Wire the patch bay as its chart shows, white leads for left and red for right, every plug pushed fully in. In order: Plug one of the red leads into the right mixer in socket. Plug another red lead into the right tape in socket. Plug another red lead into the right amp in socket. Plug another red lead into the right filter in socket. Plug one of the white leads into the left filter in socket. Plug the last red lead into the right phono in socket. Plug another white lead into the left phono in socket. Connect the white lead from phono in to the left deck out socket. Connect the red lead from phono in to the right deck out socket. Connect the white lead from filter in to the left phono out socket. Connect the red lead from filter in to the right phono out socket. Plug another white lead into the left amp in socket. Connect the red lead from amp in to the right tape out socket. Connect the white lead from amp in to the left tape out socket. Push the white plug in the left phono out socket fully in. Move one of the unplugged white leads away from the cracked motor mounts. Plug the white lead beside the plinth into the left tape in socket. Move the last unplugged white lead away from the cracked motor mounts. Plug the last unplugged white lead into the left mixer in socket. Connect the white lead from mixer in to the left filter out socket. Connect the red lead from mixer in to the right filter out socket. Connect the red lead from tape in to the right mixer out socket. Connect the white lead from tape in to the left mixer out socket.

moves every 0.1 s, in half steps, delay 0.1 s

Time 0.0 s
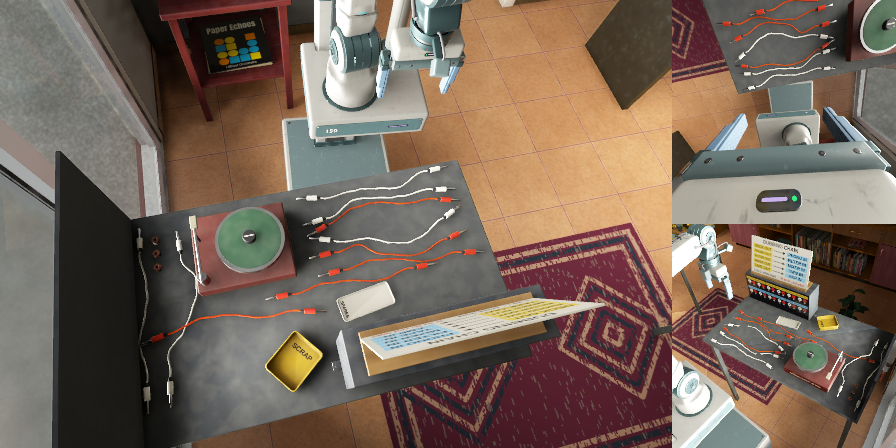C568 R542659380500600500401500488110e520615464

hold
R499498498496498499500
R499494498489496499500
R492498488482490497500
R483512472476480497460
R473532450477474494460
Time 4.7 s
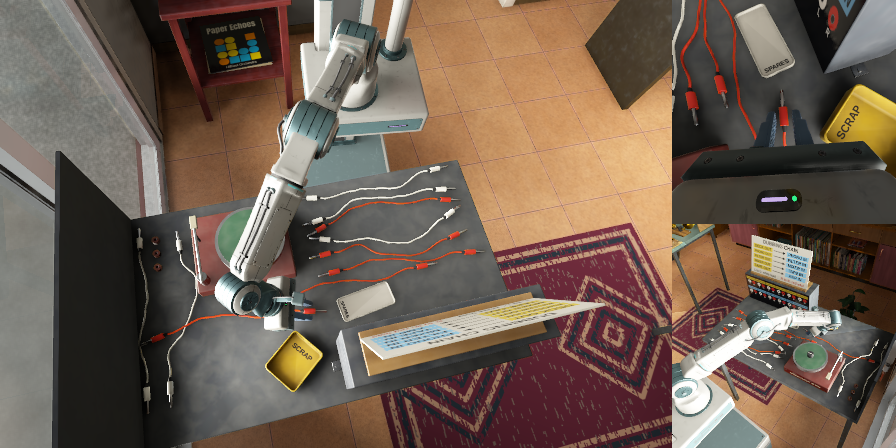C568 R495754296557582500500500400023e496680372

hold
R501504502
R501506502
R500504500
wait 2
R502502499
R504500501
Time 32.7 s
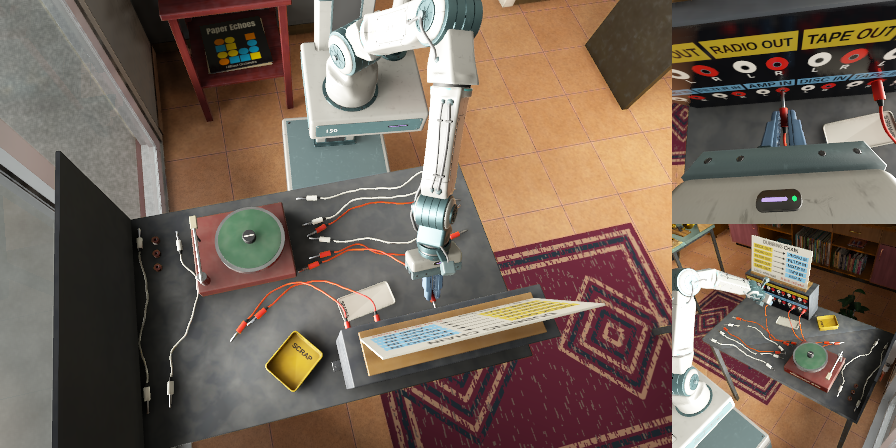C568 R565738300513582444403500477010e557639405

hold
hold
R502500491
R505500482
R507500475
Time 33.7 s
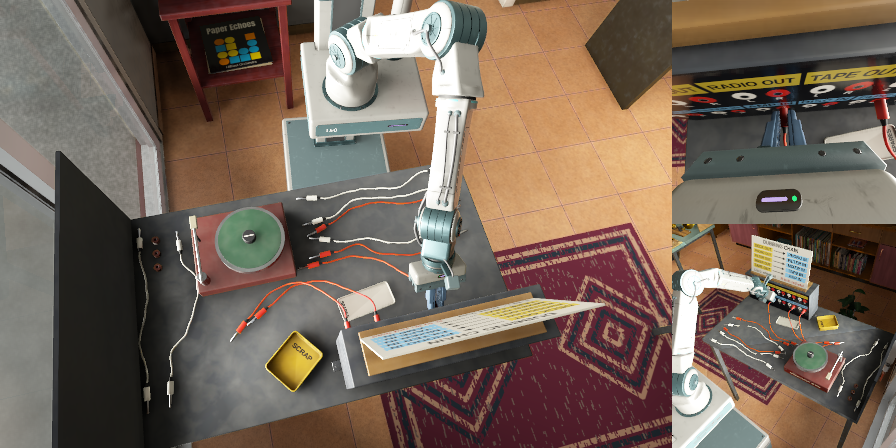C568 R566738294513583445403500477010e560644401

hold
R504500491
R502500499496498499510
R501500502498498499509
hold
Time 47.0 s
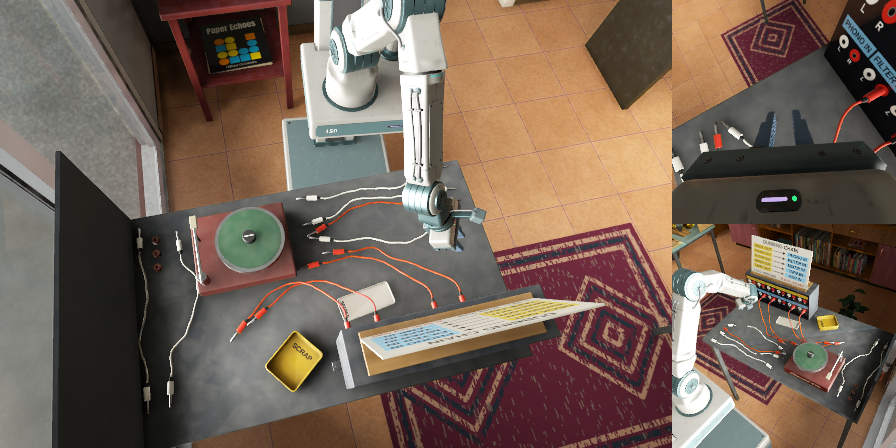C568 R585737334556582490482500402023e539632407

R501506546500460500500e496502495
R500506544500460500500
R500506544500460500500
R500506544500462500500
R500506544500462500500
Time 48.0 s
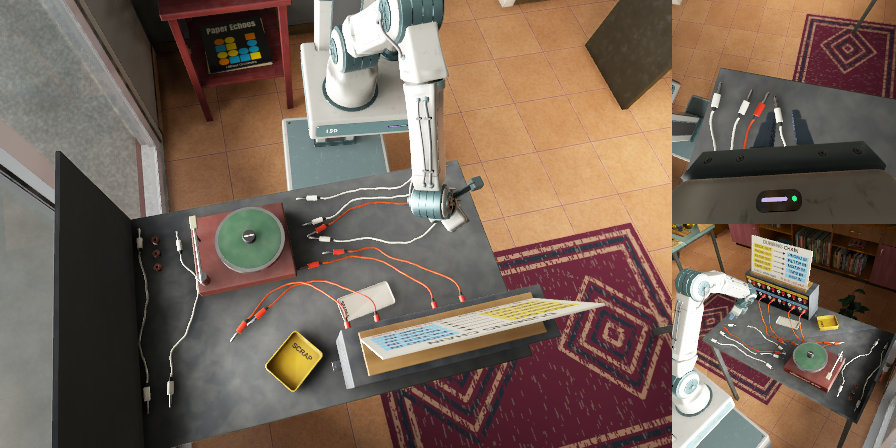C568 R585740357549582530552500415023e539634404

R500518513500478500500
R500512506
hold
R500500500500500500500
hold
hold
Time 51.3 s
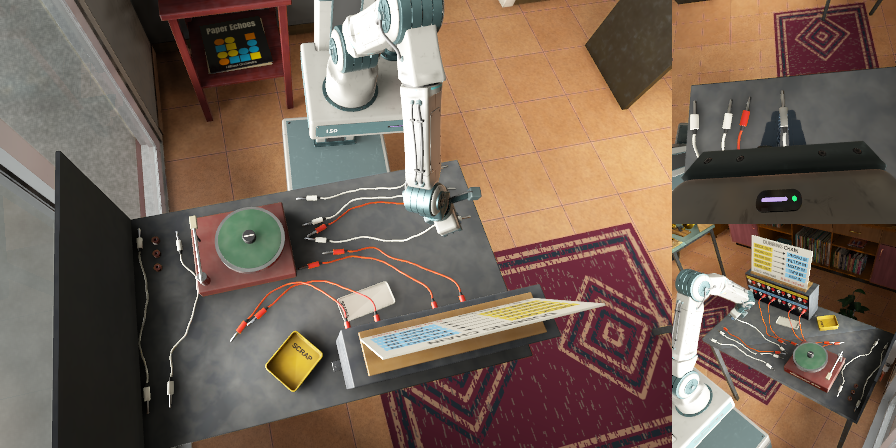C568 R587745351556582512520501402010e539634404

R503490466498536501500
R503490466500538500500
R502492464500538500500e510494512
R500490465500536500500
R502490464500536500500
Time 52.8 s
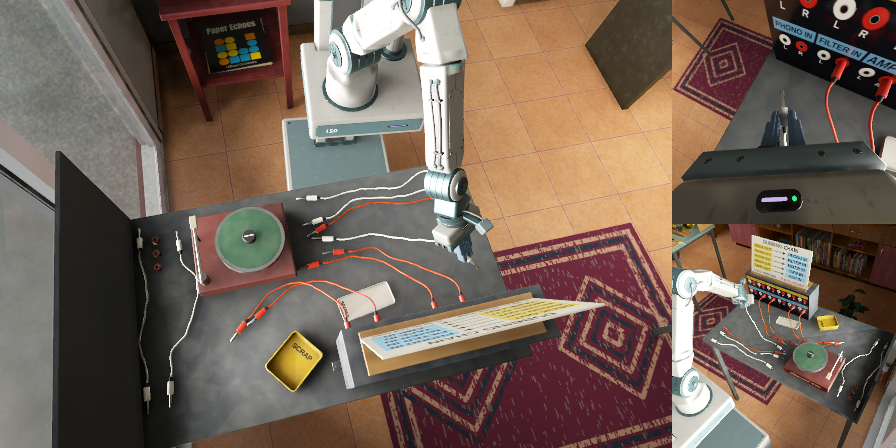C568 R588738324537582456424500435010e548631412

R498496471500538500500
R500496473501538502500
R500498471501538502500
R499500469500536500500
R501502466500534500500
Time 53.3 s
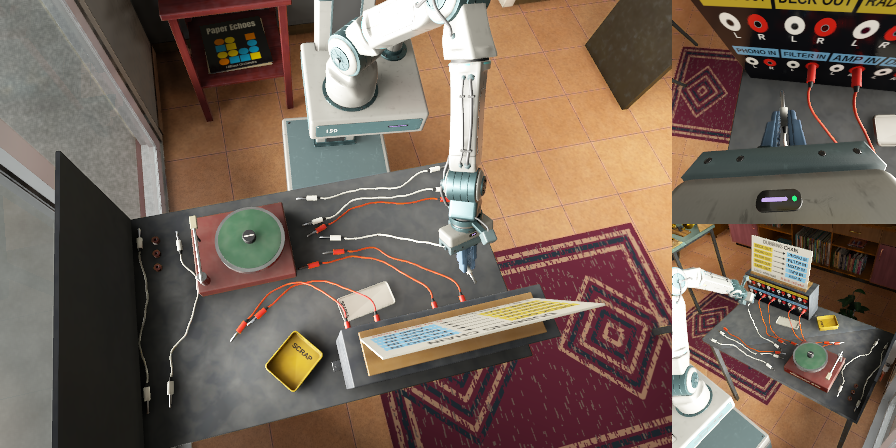C568 R587737317522582447408500462010e561634416

R504506463500524500500
R507508467500514500500
R502508479500508500500
hold
hold
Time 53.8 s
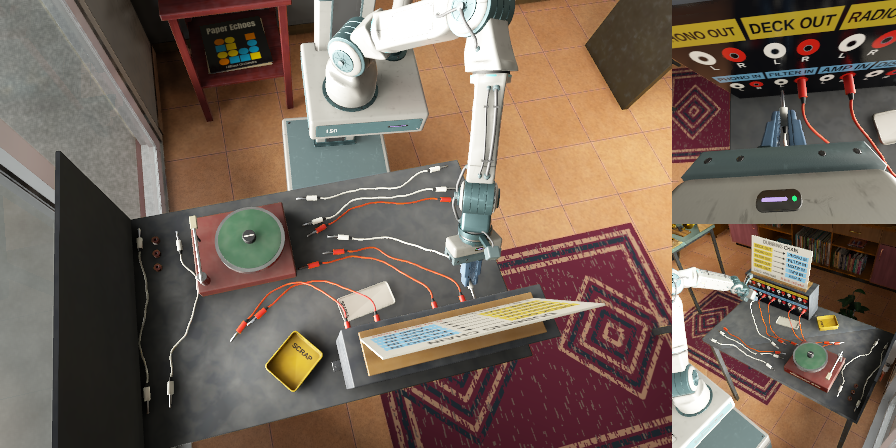C568 R588739309513582444403500477010e574642416

hold
hold
hold
R503498489
R504498478
R505500474e511516486
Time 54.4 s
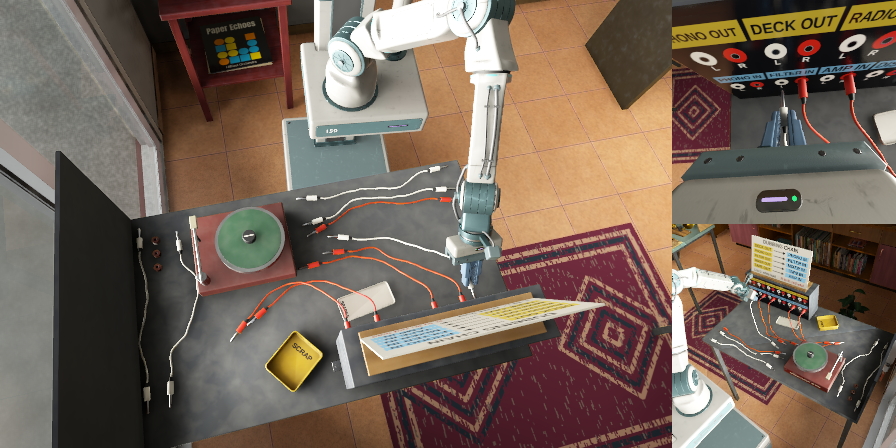C568 R588738309513582444403500477010e574643415

R505500480e509514489
R504498486e504510493
Re499504496
R500500500
hold
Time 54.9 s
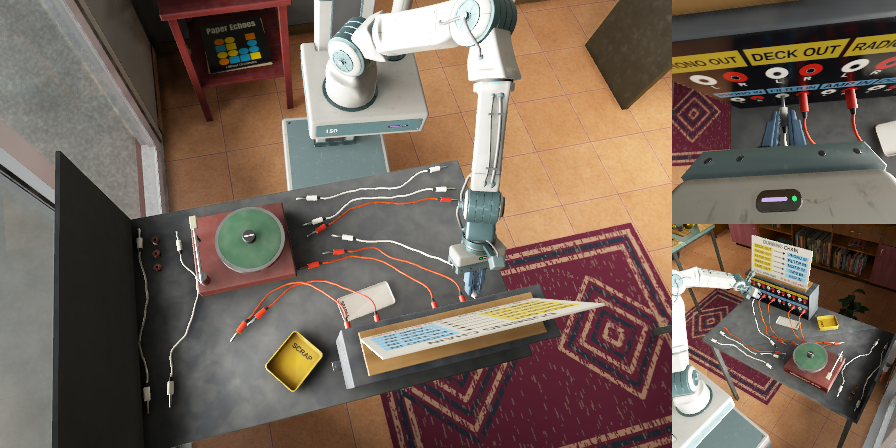C568 R589738304513582444403500477010e576646413

R499500498
R502500491
R505500482
R507500475
R507500473
R506500471
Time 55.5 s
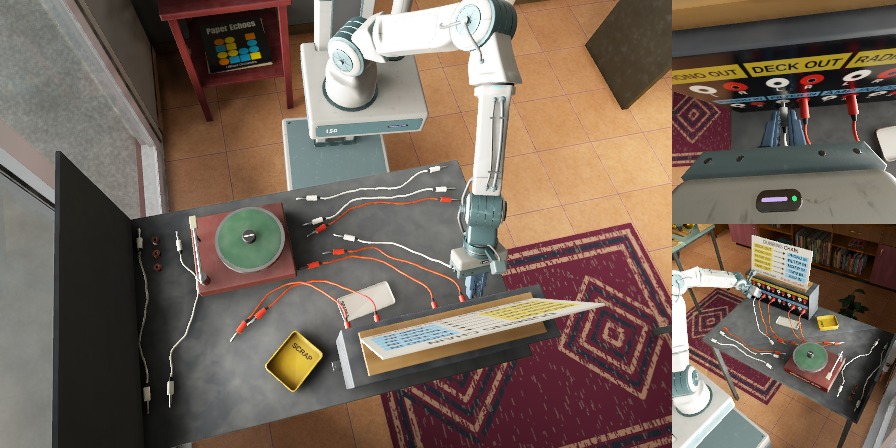C568 R590738301512582445403500477010e577649411

R507500469498498499500
R507500475
hold
hold
R504500491
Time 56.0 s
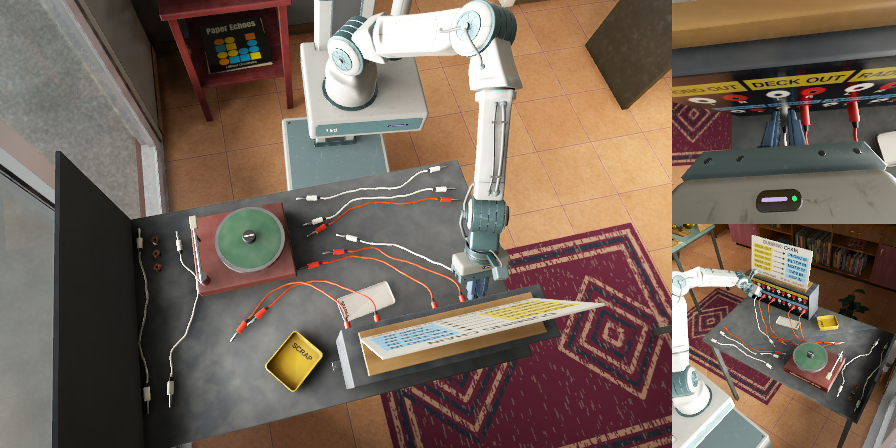C568 R590738300513583446403500477010e578650409

R502500499496500499510e500494506
R501500502498500499509e502494506
Re499496502
hold
R499496502
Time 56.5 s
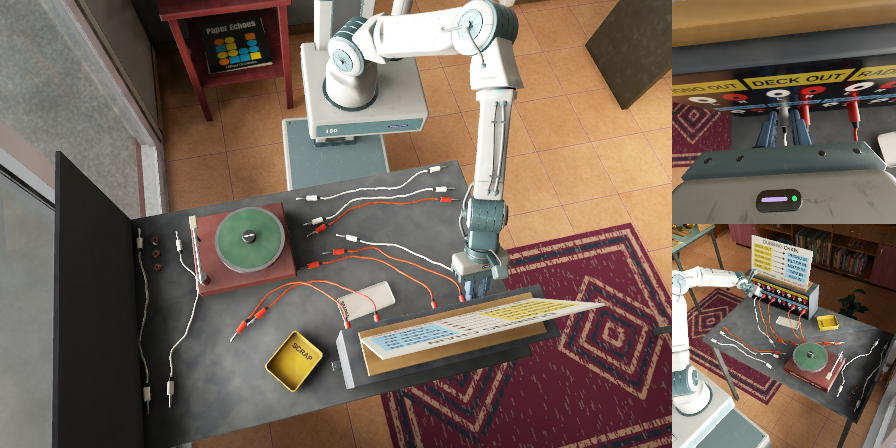C568 R590738300513582445403500477019e578649410

R498480513498496501500
R494468529498490501504
R493470546500480500500
R492482557500470500500
R494494564500464500500
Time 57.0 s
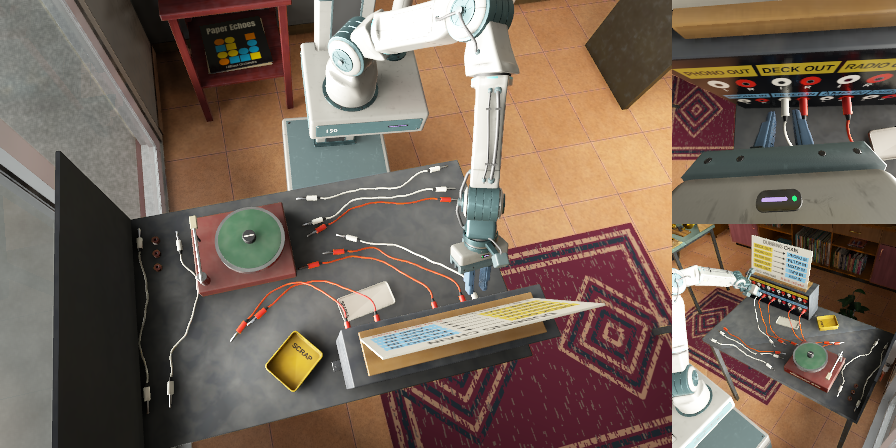C568 R590733305517582445405500470023e572642414

R494502566500464500500e425456507
R496510566502464499500e431466506
R496512566502462499500e437472504
R494510566500462500500e441476505
R493510569500462500500e448478507
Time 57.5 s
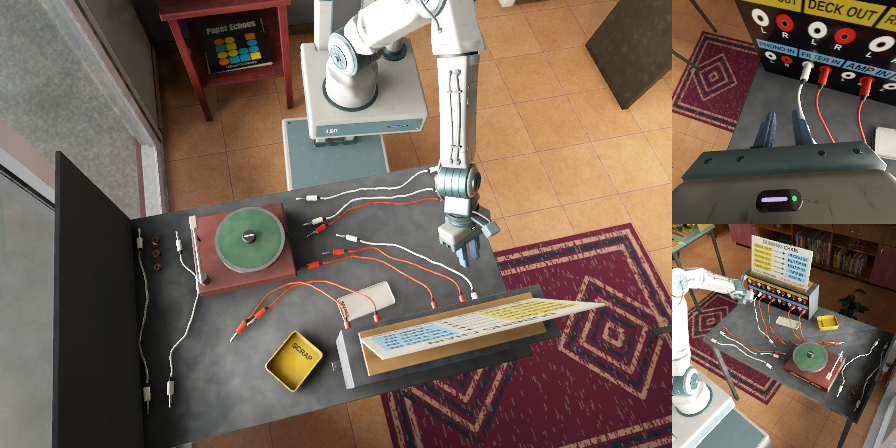C568 R588734323534582454420500440023e552630416

R493510569500462500500e459482510
R493508569500462500500
R494508571500462500500
R494508571500464500500
R494508571500464500500
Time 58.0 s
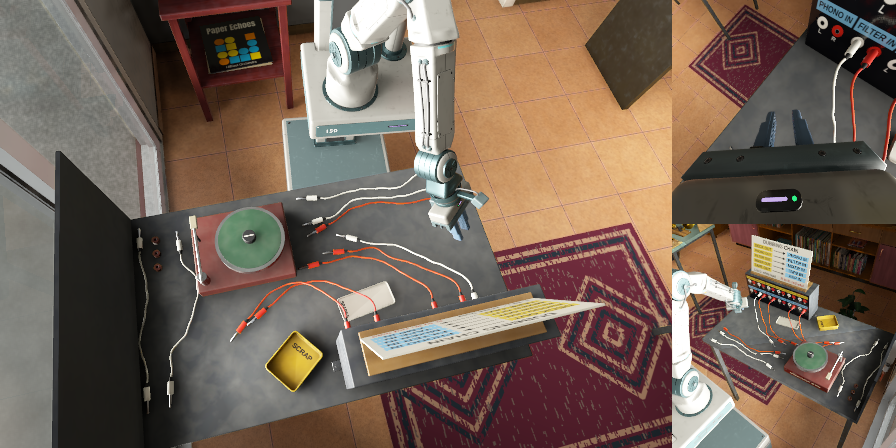C568 R587737341548582468445499417023e541626419

R494508571502462499500
R492508571502462499500
R492508571500462500500
R493510569500464500500
R495512562500466500500
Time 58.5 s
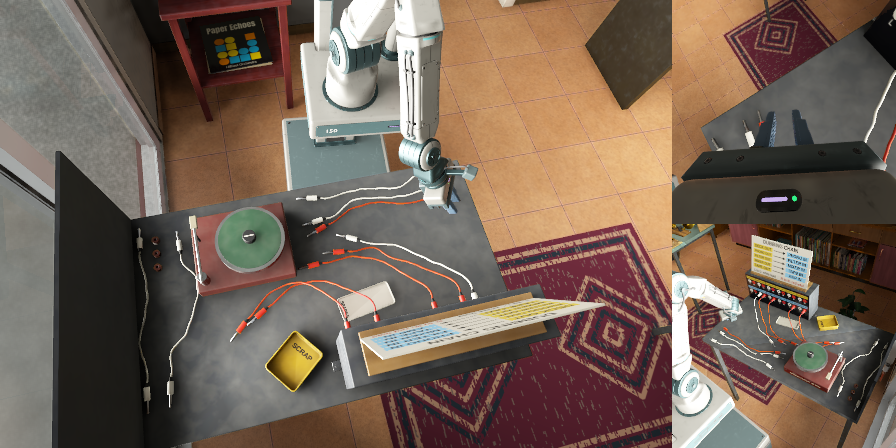C568 R585739360556582486476500403023e537623423

R496518543500474500500
R497520524502482499500
R498516509502490499500
hold
hold
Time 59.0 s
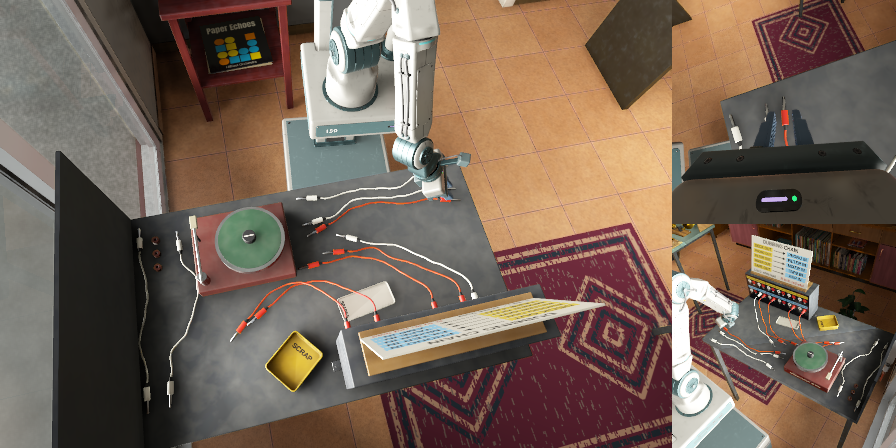C568 R584743370558582498497500400023e536624421

hold
hold
R502516499501500502497
R504532501501502502500
R506542500
R504544501
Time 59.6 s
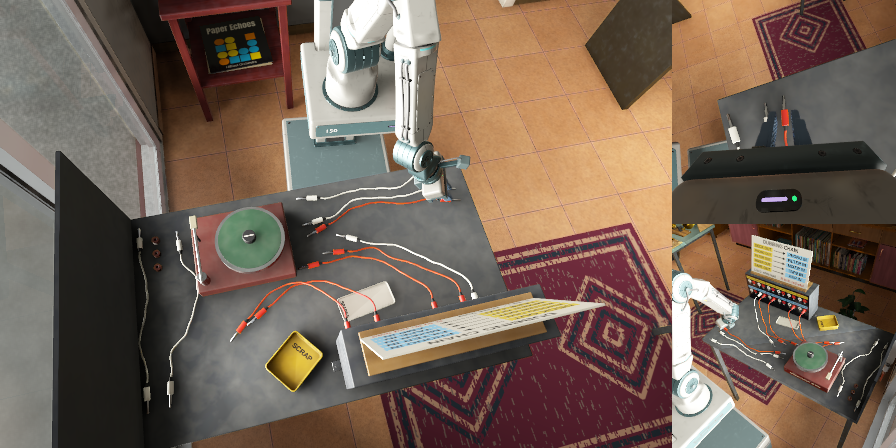C568 R585746370557582499497500400020e537625418

R502536499e513518473
R500524500e511512482
R500512500
R500508500
hold
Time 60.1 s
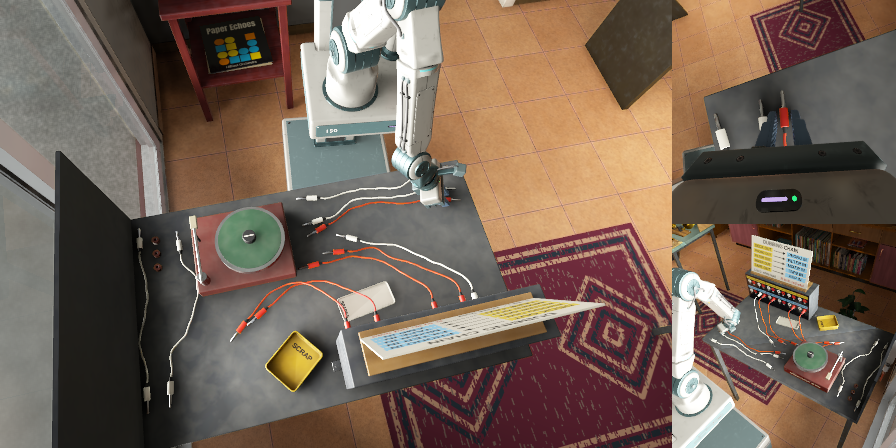C568 R585754370557582498497500400020e540629412

R500508500500500500480
hold
hold
hold
hold
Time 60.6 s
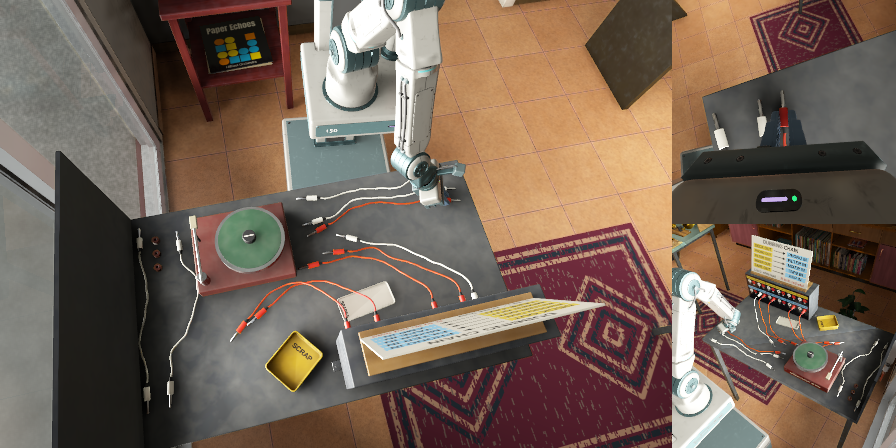C568 R585754370558582498497499400011e539629412

hold
R500488500501506502500
R502468493502512501500
R506458479500522500500
R508464464500532500500
R511472453500536500500
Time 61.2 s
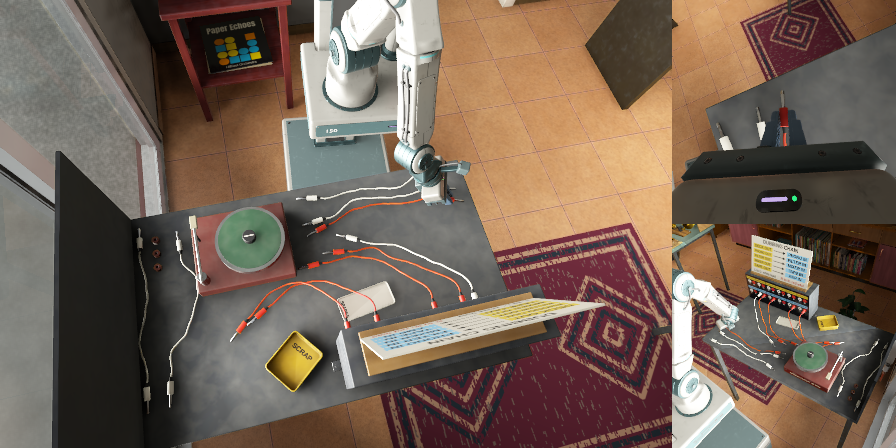C568 R586748367557582491485500401011e539626417

R511478447500538500500
R512484442500538500500
R514486440500538500500
R513488438500538500500
R513488438500536500500
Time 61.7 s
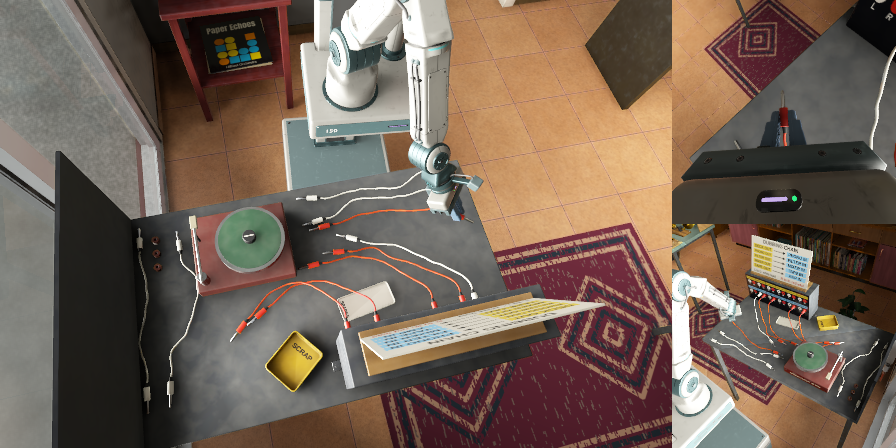C568 R589743352550582473452500412011e540625419

R515488437498536501500
R515488437498538501500
R514488440500538500500
R512488440500538500500
R512490442500538500500
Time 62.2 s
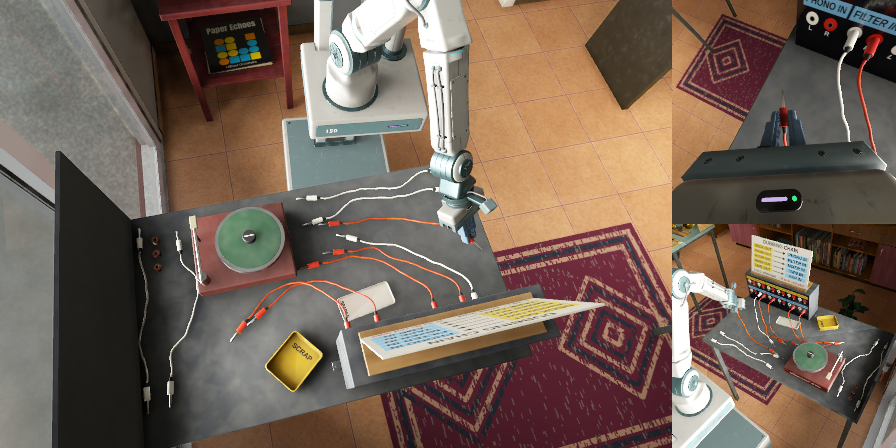C568 R593740336538582457425500434011e547628417

R513490444500538500500
R511490447500538500500
R510490449500538500500
R510494447500536500500
R510498447500534500500
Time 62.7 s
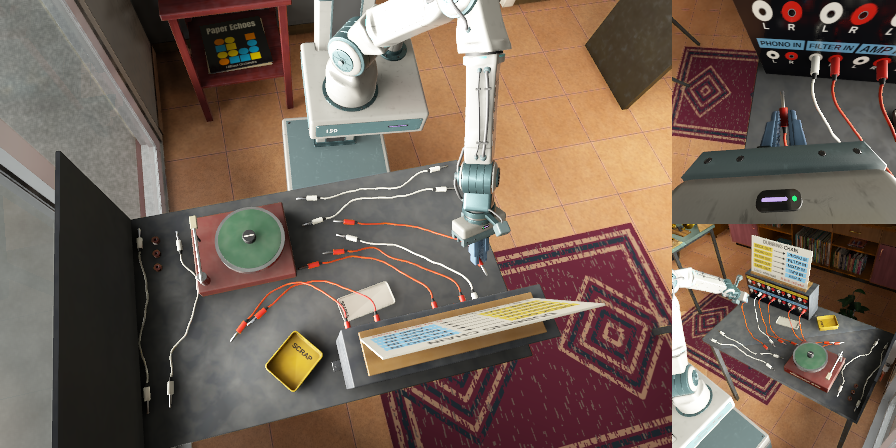C568 R596737321521582447407500463011e567635421

R509504452498524501500
R509508460498512499500e541542490
R503506476499506498500e520524490
R500502492500502500500
hold
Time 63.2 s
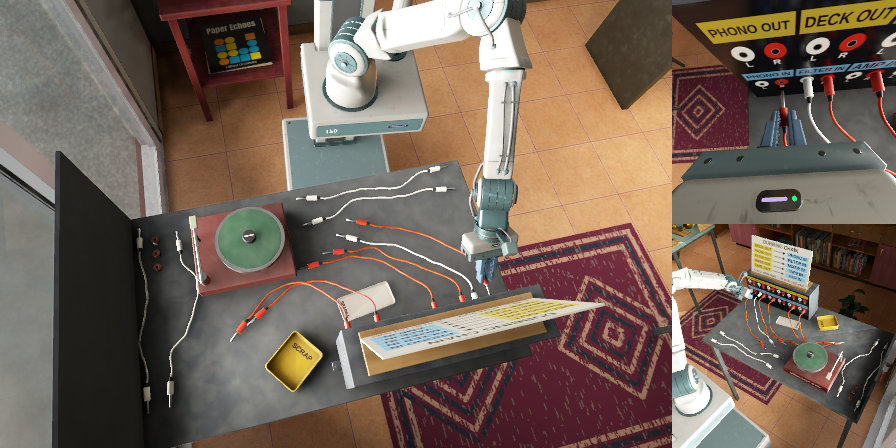C568 R598738311513582444403500477011e582647420

hold
hold
hold
R503500489
R508500477
R507500473
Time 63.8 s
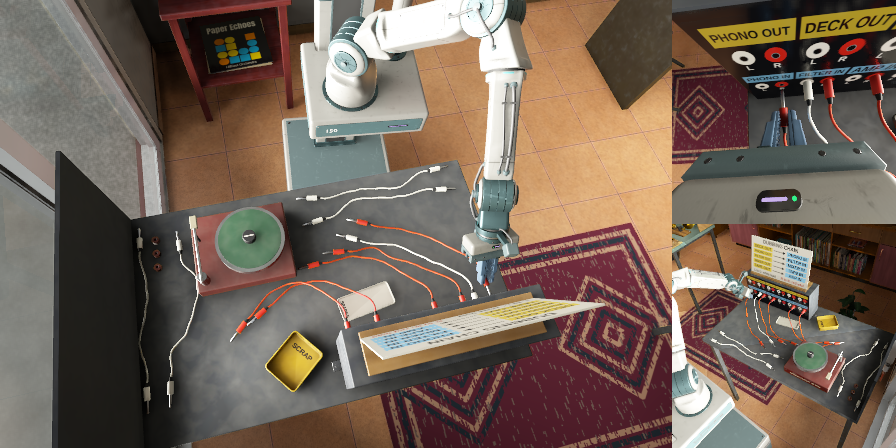C568 R598738310513582444403500477011e582647420

R506500477
R504500484
hold
hold
R504502491
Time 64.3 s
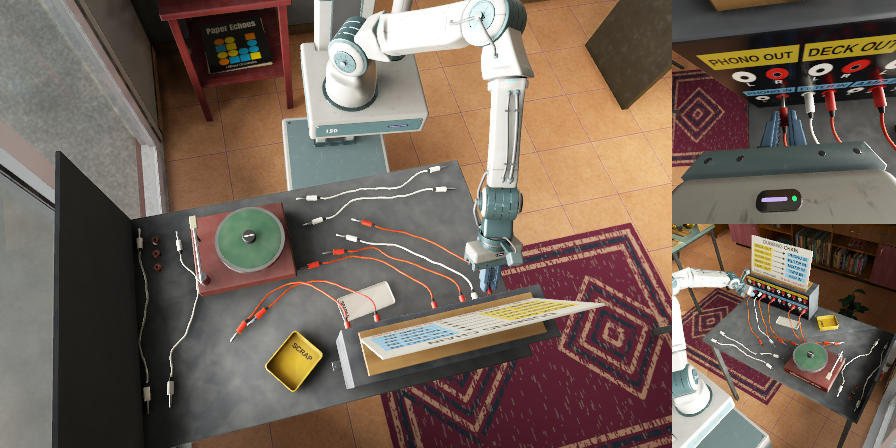C568 R599738306513582444403500477011e584650417

R505502480
R507502473
R507502473
R508502471
R508502471
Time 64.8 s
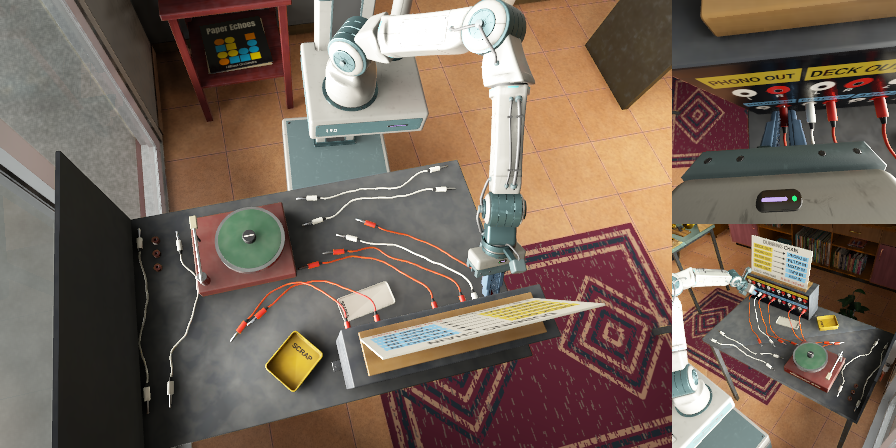C568 R600738302513582444403500477011e585653414

hold
hold
R508502477
hold
R506502479
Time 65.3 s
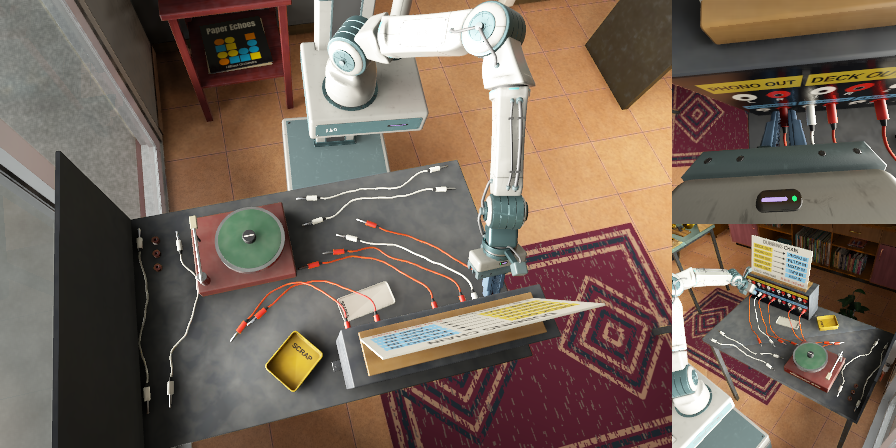C568 R600738302512583445403500477011e585654413

R505500488
R502500499496498499510
R500500500498498499508
hold
hold
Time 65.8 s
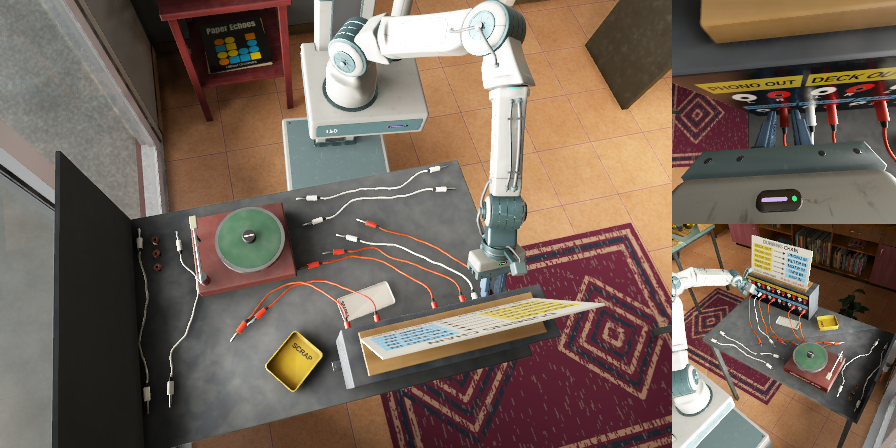C568 R600738301513582445403500477019e584653413

R501496504
R497480518500496500500
R493466533500490500504
R487468550499478498500
R485484561500468500500e430432518
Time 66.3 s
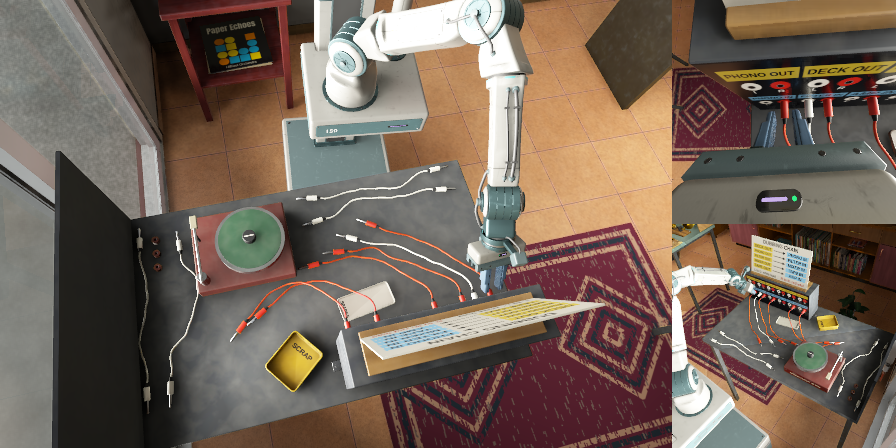C568 R599733306516582445404500471023e581648416

R482496568500462500500e420436511
R486506573500460500500e414444504
R483510572500460500500e415454500
R482510572500460500500e421462502
R484510573500460500500
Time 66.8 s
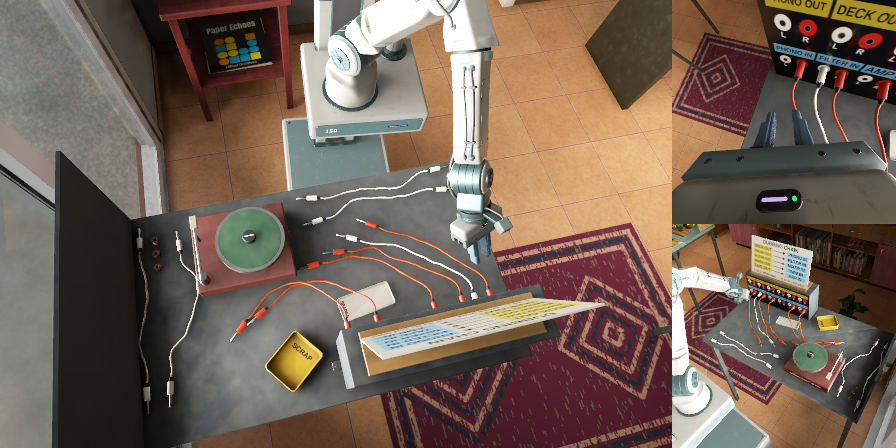C568 R595734325534582454420500441023e560632419

R482510574500460500500
R482510572500460500500
R482508572500460500500
R482508574500460500500
R483508576500460500500
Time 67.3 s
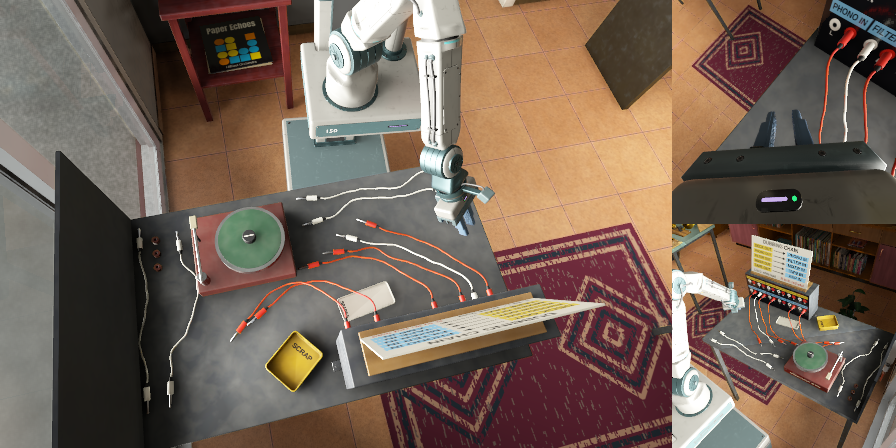C568 R590736344548582469446500416023e545626421

R481508577500460500500
R481508577501460502500
R479508577502460501500
R479508577502462499500
R480510575500462500500
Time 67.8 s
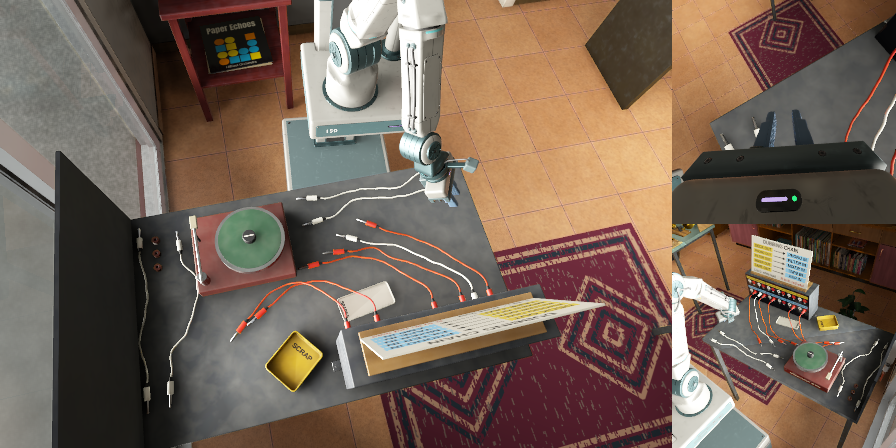C568 R585739365556582488480500402023e538622425

R482512568500462500500
R489518547500470500500e507504494
R493522525500480500500
R497516511502490501500
R499506502
